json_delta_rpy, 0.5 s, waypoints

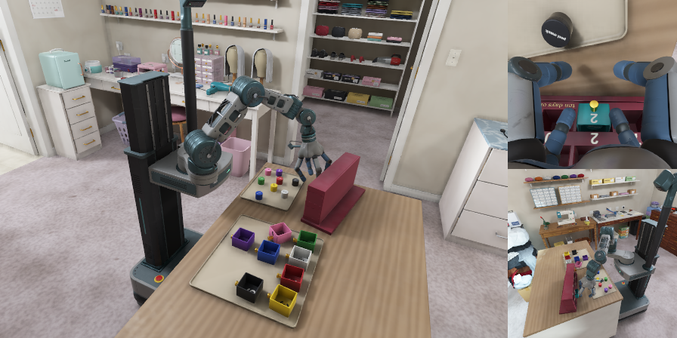R 544 204 63, 31 -7 -95, 79 57 21, 78, tips 0 -48 157, 49 0 158, 0 48 157, -49 0 158. Base. Camera 765 -961 744, -35 79 -50, 90 43 5

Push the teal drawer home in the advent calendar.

{"arm": {"position": {"x": -3.0, "y": -7.9, "z": -7.2}, "rotation": {"roll": 0.0, "pitch": -1.9, "yaw": -2.8}, "grip": 0.30, "thumb": {"thumb_x": 0.0, "thumb_y": 15.3, "thumb_z": 0.0}, "index": {"index_x": -17.5, "index_y": 0.0, "index_z": -0.9}, "middle": {"middle_x": 0.0, "middle_y": -15.7, "middle_z": 0.0}, "ring": {"ring_x": 17.2, "ring_y": 0.0, "ring_z": -0.9}}}
